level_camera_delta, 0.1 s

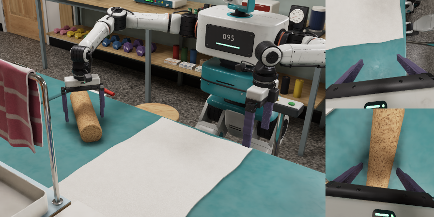R -295 749 1425, 0 100 0, -95 0 -31, 128. L 304 617 1079, 0 100 0, 58 0 81, 128. Base. Camera 775, 1 45 90, 100 -2 0

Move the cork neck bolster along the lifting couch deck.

R500501500500500500460 L500500500 B500500500
